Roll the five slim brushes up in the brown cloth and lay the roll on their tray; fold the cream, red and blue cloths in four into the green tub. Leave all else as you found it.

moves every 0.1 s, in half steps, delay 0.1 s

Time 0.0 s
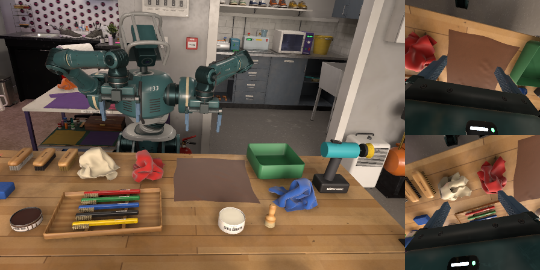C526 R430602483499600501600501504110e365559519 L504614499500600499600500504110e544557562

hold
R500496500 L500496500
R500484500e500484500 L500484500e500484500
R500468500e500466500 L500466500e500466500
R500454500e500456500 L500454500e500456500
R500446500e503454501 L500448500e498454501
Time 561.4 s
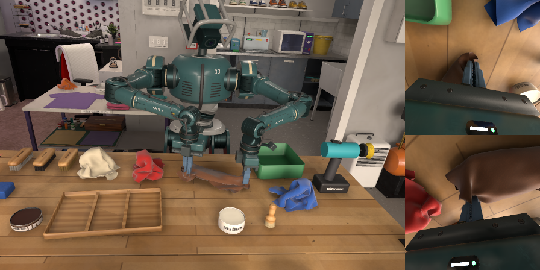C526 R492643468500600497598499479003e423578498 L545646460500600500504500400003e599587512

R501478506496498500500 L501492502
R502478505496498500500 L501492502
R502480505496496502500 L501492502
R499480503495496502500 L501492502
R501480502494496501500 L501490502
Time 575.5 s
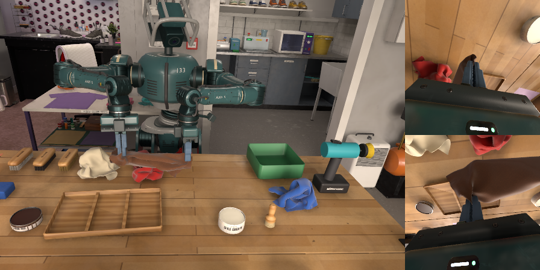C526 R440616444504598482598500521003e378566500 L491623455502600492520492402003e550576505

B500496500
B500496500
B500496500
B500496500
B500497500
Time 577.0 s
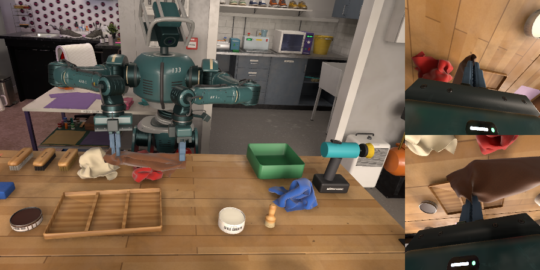C526 R436616444504598482598500521003e374566500 L487623455502600492520492402003e545576505

B500495500
B500493500
B500492500
B500492500
B500493500
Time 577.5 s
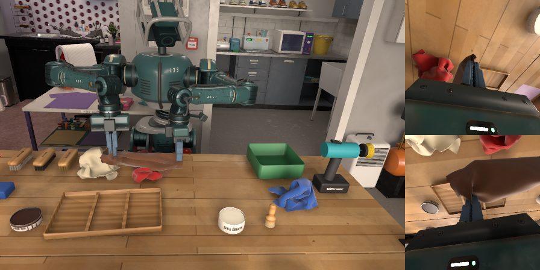C526 R433616444504598482598500521003e371566500 L484623455502600492520492402003e542576505

hold
hold
B500500500
hold
B500499500
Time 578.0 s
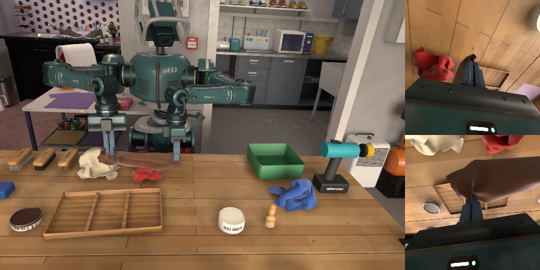C526 R431616444504598482598500521003e369566500 L482623455502600492520492402003e540576505

B500498500
hold
B500498500
B500497500
B500497500
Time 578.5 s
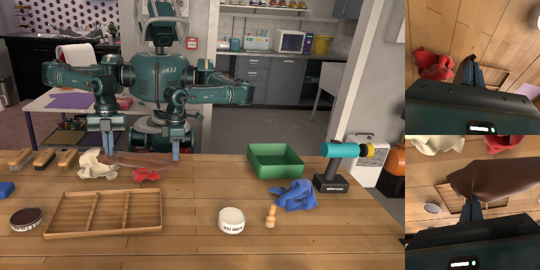C526 R430616444504598482598500521003e368566500 L481623455502600492520492402003e540576505

B500497500
B500497500
B500496500
B500496500
B500496500
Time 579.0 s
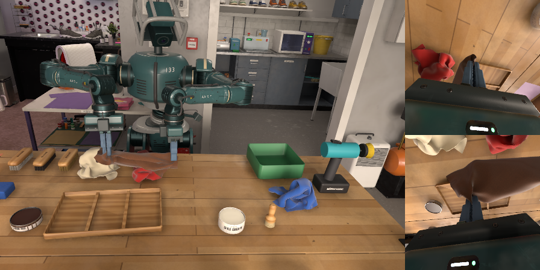C526 R428616444504598482598500521003e367566499 L480623455502600492520492402003e538576505

B500496500
B500495500
B500495500
B500495500
B500495500
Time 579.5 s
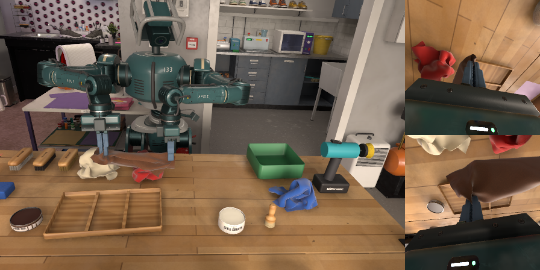C526 R426616444504598482598500521003e364566499 L477623455502600492520492402003e535576505

B500495500
B500495500
B500495500
B500495500
B500494500
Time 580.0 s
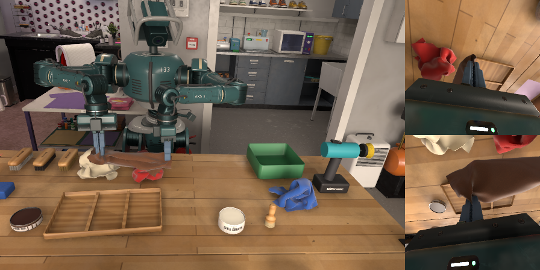C526 R423616444504598482598500521003e361566499 L474623454502600492520492402003e533576505

B500494500
B500495500
B500495500
B500495500
B500495500
